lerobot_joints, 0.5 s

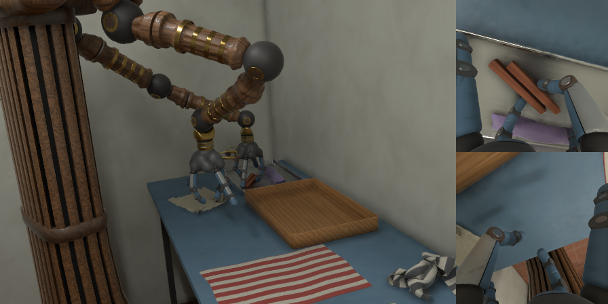R joints 65 77 -145 134 37 -65 -89, 325 -260 140, 0 1 -100, -100 5 0, 40, tips 0 -30 179, 146 0 157, 0 30 179, -146 0 158. L joints 3 53 -78 35 58 -66 -19, 771 35 27, 0 0 -100, -58 81 0, 42, tips 0 29 179, 145 0 159, 0 -32 179, -146 0 158. Torso joints 583. Base. Camera -579 -1548 725, 59 76 -26, 77 -63 -8
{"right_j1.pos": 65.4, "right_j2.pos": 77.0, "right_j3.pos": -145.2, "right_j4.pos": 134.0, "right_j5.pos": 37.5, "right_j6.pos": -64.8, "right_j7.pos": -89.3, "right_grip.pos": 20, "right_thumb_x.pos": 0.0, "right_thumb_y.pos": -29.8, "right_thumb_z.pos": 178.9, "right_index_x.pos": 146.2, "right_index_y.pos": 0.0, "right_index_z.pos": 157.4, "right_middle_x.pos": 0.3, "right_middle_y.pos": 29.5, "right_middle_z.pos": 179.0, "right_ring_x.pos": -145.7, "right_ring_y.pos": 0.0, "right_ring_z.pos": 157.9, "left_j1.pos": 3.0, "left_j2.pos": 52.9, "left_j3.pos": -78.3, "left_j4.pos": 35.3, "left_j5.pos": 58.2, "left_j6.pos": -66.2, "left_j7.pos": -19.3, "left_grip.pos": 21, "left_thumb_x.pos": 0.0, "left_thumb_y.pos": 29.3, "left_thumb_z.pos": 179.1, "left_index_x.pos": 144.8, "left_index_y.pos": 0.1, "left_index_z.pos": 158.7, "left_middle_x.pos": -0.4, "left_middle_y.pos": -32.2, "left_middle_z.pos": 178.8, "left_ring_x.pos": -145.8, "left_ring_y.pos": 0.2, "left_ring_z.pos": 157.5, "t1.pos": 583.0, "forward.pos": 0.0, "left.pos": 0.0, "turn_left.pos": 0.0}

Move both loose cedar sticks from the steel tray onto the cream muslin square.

{"right_j1.pos": 65.4, "right_j2.pos": 77.0, "right_j3.pos": -145.2, "right_j4.pos": 134.0, "right_j5.pos": 37.5, "right_j6.pos": -64.9, "right_j7.pos": -89.3, "right_grip.pos": 20, "right_thumb_x.pos": 0.0, "right_thumb_y.pos": -29.9, "right_thumb_z.pos": 178.9, "right_index_x.pos": 145.3, "right_index_y.pos": 0.0, "right_index_z.pos": 157.8, "right_middle_x.pos": 0.3, "right_middle_y.pos": 29.7, "right_middle_z.pos": 179.0, "right_ring_x.pos": -146.0, "right_ring_y.pos": 0.0, "right_ring_z.pos": 158.1, "left_j1.pos": 3.1, "left_j2.pos": 52.9, "left_j3.pos": -78.3, "left_j4.pos": 35.3, "left_j5.pos": 58.2, "left_j6.pos": -66.2, "left_j7.pos": -19.4, "left_grip.pos": 9, "left_thumb_x.pos": 0.0, "left_thumb_y.pos": 17.5, "left_thumb_z.pos": 175.7, "left_index_x.pos": 141.8, "left_index_y.pos": 0.1, "left_index_z.pos": 160.7, "left_middle_x.pos": -0.4, "left_middle_y.pos": -19.2, "left_middle_z.pos": 175.0, "left_ring_x.pos": -138.8, "left_ring_y.pos": 0.2, "left_ring_z.pos": 163.5, "t1.pos": 583.0, "forward.pos": 0.0, "left.pos": 0.2, "turn_left.pos": 0.0}
